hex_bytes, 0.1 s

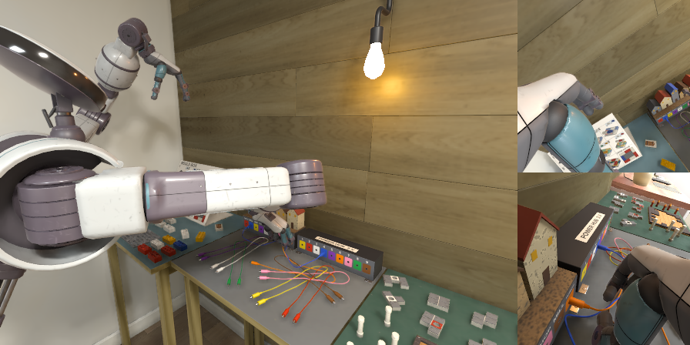R 85 524 987, 21 95 23, 72 1 -69, 8, tips 24 38 133, 26 78 136, 9 54 93. L -358 -77 1110, 0 100 0, -69 0 -73, 119, tips 21 14 152, 30 -130 154, 6 -130 154. Base. Camera 570, 0 22 98, 100 2 0

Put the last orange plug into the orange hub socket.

7807FD7CD87C7F164BEFE800800800800800800800800800800800800800800800000800800800800800800800800800800800800
